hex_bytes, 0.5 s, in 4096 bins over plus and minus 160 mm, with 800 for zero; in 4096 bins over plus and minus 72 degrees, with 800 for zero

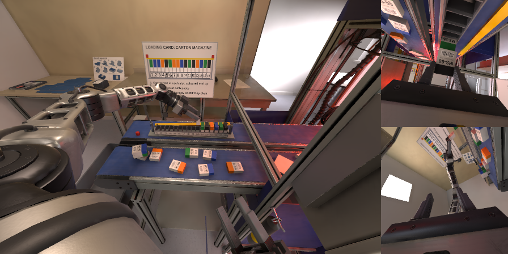R 90 317 111, -41 -26 88, -47 88 4, 57. L 31 347 543, 82 57 -4, 5 0 100, 43. Base. Head 36 38. Camera 1372, 0 61 79, 100 0 0

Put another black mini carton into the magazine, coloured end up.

8008008008008008007B49468098F7800800800A6E800800800800800
